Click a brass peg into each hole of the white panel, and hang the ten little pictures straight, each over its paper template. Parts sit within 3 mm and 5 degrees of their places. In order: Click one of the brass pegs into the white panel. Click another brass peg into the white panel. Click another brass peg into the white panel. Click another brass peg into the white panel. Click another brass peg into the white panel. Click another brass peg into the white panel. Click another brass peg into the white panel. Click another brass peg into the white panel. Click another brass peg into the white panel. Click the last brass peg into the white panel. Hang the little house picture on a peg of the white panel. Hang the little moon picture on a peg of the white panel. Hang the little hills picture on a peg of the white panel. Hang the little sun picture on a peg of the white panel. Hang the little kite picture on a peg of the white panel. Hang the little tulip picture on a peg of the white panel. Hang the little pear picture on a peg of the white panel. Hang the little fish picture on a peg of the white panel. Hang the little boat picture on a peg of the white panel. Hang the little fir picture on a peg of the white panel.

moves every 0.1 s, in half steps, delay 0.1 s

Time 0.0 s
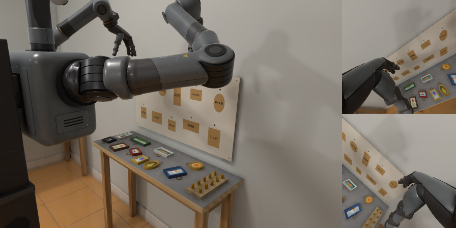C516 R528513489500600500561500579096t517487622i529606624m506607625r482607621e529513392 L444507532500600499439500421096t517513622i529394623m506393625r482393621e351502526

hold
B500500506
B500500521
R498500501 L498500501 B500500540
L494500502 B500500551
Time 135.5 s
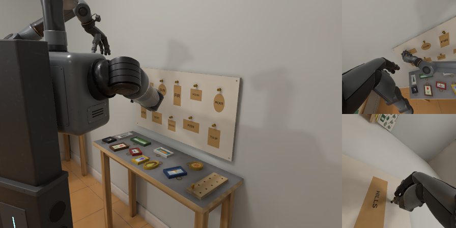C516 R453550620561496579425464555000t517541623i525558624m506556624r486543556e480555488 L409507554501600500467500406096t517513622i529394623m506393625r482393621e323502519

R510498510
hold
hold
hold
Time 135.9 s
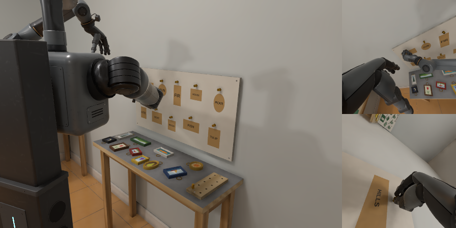C516 R454550621560496580425464555000t517541623i525558624m506556624r486543556e480553489 L409507553501600500467500406096t517513622i529394623m506393625r482393621e323502519

R515502507
R521504509
R521504509
R516504505
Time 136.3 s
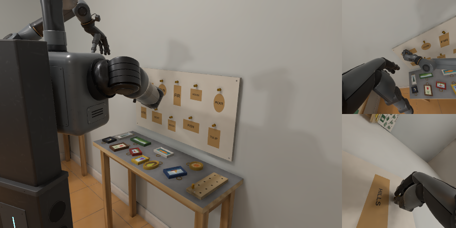C516 R455550622560496580424464555000t517541623i525558624m506556624r486543556e481552490 L409507553501600500467500406096t517513622i529394623m506393625r482393621e323502519

R515504507500502500500 L505502504
hold
R515502507
hold
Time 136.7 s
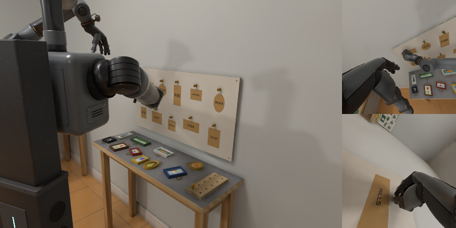C516 R455550622560495580424464555000t517541623i525558624m506556624r486543556e481552490 L409507553501600500467500406096t517513622i529394623m506393625r482393621e323502519

R518502507
R521502512
R538504522
R553508528
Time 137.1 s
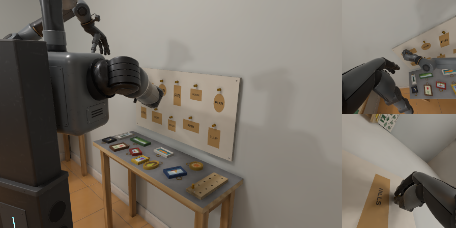C516 R455550622560495580424464554000t517541622i525558624m506556624r486543556e481552490 L409507553501600500467500406096t517513622i529394623m506393625r482393621e323502519

R553508526t507539476i498479491
R548508522 L509504509
R545508521
R538506522t506533479i498475489m500490494 L514506512
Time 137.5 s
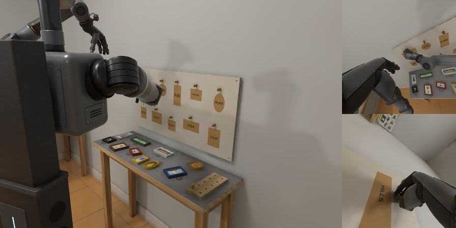C516 R458551623559495581424464554000t517546620i525562625m506548619r486543556e481550491 L408507552501600500467500406096t517513622i529394623m506393625r482393621e323502519

R534504520t505525486i498481493m500493496
R518502511500504500500t501509496i499493498m500498499
R504500502500502500500t500499500i500500499m500501500
R500500500t499498500i500501500m500502500
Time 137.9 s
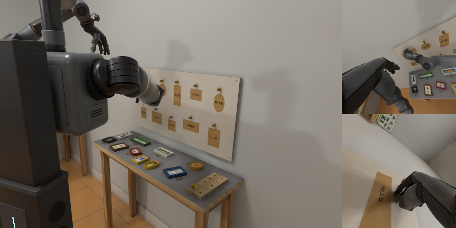C516 R458551623559495581423464554000t518546620i525564626m506547619r486543556e482550490 L409507553501600500467500406096t517513622i529394623m506393625r482393621e323502519

R501500502t499498500m500502500 L501500502
R500500500t499497500i500501500m500503501 L494498499
R498500501500500500500t498492501i500503499m500509502r500499502
R498500501t498483503i501508499m500520505r500498506
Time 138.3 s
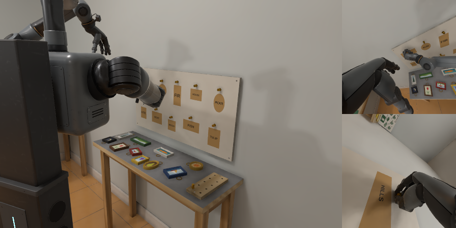C516 R458551623559495580424464554000t518544620i525567626m506549619r486543556e482551489 L409507554501600500466500406096t517513622i529394623m506393625r482393621e323502519

R493502498t499482503i501510498m500527505r500497506 L501502502
R483504487t499481503i501506499m500525504r500498506
R471504474t500485502i500499500m500513502r500499505 L498500501
R458508459t500494501i500496501m500499501r500500504
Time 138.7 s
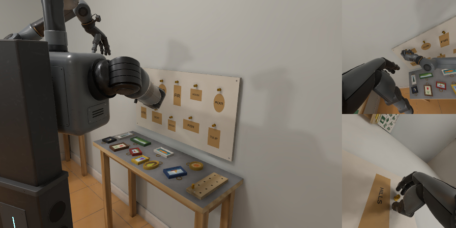C516 R455551621559496581424464554035t517524623i526576624m506577624r487540563e482552489 L409507554500600500466500406096t517513622i529394623m506393625r482393621e323502519

R452516448t501500500m500493500
R463524455t500503500i500498500 L503500498
R473530470
R485522486 L501500502
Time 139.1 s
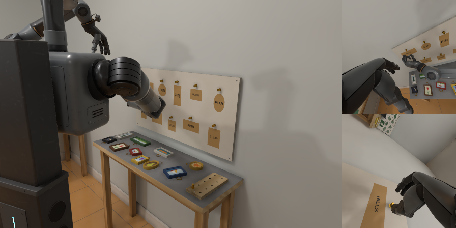C516 R446555611559496581424464554033t517522624i526571625m506572625r487540566e483561484 L409507554501600500467500406096t517513622i529394623m506393625r482393621e323502519

hold
hold
hold
R502498499
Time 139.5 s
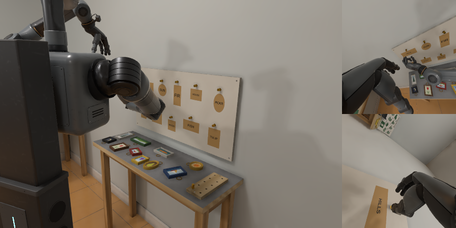C516 R445557611559495581424464553032t517523624i526571625m506571625r487540566e482563483 L409507554500600500467500406096t517513622i529394623m506393625r482393621e323502519

L502500499
R500500500 L500500500 B500500505
B500500519
R497500500 L497500500 B500500537
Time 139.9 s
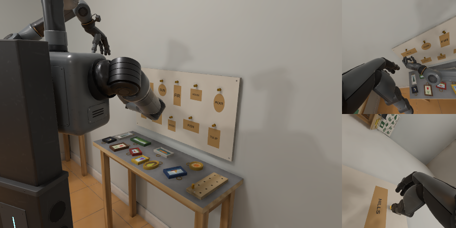C516 R444557611558496581423464553032t517523624i526571625m506571625r487540566e482563483 L409507554500600500467500405096t517513622i529394623m506393625r482393621e323502519

R493500500 B500500549
B500500547
L494500499 B500500533
hold
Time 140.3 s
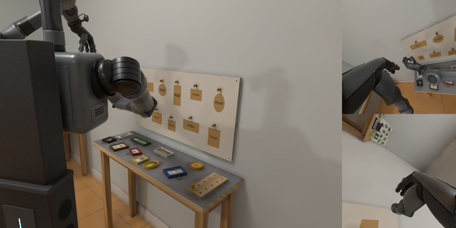C516 R416557614547495588417464542032t517523624i526571625m506571625r487540566e474563493 L389507553501600500480500402096t517513622i529394623m506393625r482393621e311502507

R513500501500500500500 L512498499
R513500501
hold
hold
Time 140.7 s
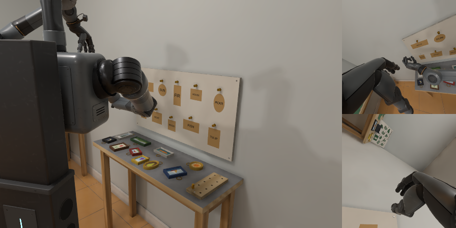C516 R418557614546495589417464542032t517523624i526571625m506571625r487540566e472563494 L391507553500600500481500402096t517513622i529394623m506393625r482393621e309502505

hold
hold
hold
L504500499
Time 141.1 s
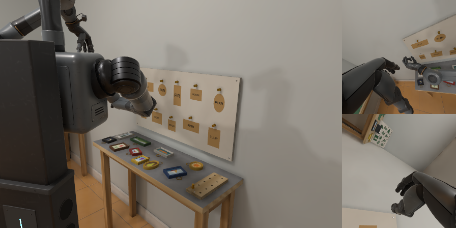C516 R416557614546495589416464542032t517523624i526571625m506571625r487540566e473563494 L389507553501600500481500402096t517513622i529394623m506393625r482393621e309502505

hold
hold
R499510498e500510500 L497510500e500510500
R500526500e500526500 L500524500e500526500
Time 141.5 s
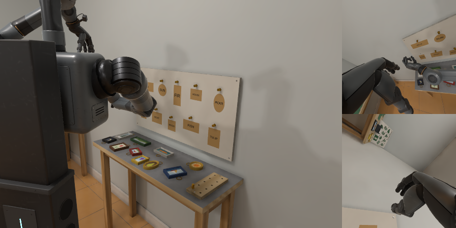C516 R416557614546495589416464542032t517523624i526571625m506571625r487540566e472563494 L390507553501600500481500402096t517513622i529394623m506393625r482393621e309502505

R501542502e500540500 L501540502e500540500
R501550502e500544500 L501550502e499546498
R500552500e499544498 L500554500e496546498
R499544498e499540498 L499546498e497542500
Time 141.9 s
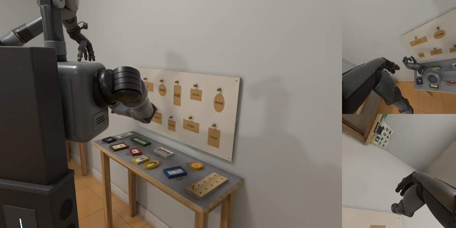C516 R417567614546495589416464542032t517523624i526571625m506571625r487540566e472570494 L390517553500600500481500402096t517513622i529394623m506393625r482393621e309510505

R499536498e500538500 L499536498e500538500
R500536500e500538500 L502534499e500538500
R500538500e500540500 L502538499e501538502
R500534500e501538502 L500534500e503538500
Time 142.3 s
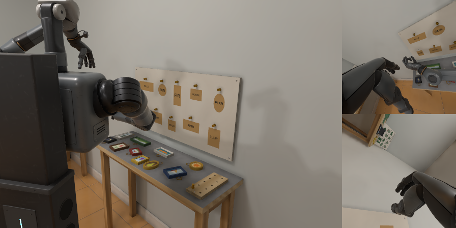C516 R417576614546495589416464542032t517523624i526571625m506571625r487540566e472579494 L390526553501600500481500402096t517513622i529394623m506393625r482393621e309519505

R500520500e503534500 L500520500e504530502
hold
hold
hold
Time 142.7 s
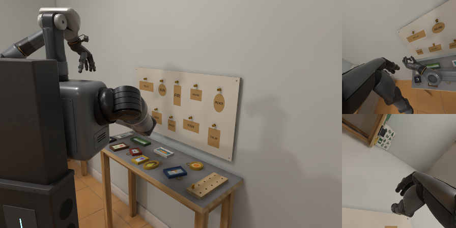C516 R416579614546495589416464542032t517523624i526571625m506571625r487540566e472586494 L390530553501600500481500402096t517513622i529394623m506393625r482393621e309525505

hold
R500502500
R495502494
R484502482
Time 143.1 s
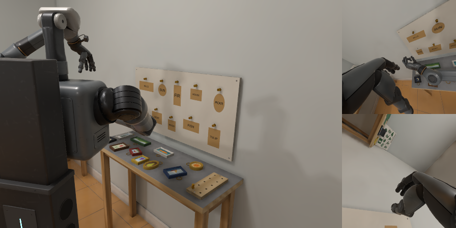C516 R416579614546495589416464542032t517523624i526571625m506571625r487540566e472586494 L390530553501600500481500402096t517513622i529394623m506393625r482393621e309524505

R469500468
R455500456
R451500454
R459500461
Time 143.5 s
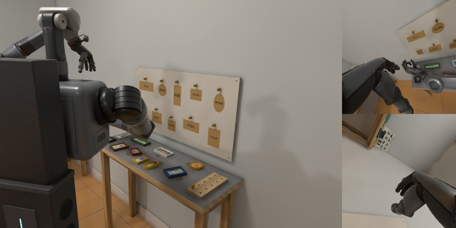C516 R409579607546495589416464541032t517523624i526571625m506571625r487540566e471589492 L390530553501600500481500402096t517513622i529394623m506393625r482393621e309524505

R474500474
R489500488
hold
hold
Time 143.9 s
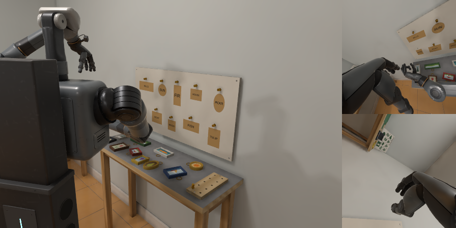C516 R404579602546495589416464542032t517523624i526571625m506571625r487540566e468592490 L390530553501600500481500402096t517513622i529394623m506393625r482393621e309524505

hold
B501500496
B505500484
B511500466
R505504504 L506502505 B517499448
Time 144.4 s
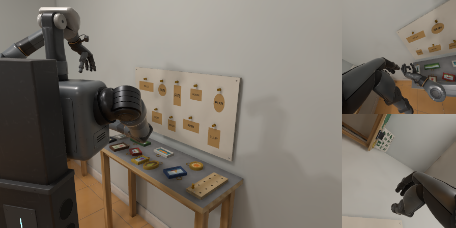C516 R406579602547495588417464543032t517523624i526571625m506571625r487540566e469592490 L391530553501600500480500402096t517513622i529394623m506393625r482393621e311524507

R509506506 B520499436
R510504503 B521498433
R503498498500500500500 B521499436
B518499445
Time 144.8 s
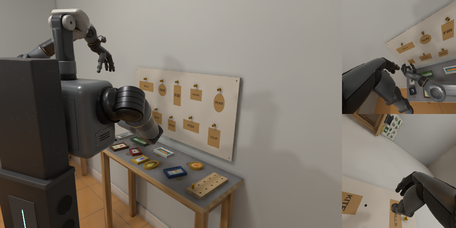C516 R439580608561495579425464556032t517523624i526571625m506571625r487540566e482592486 L416530563500600499464500407096t517513622i529394623m506393625r482393621e328524530

B513499458
B507499476
R496498498
R492496499 L492498496
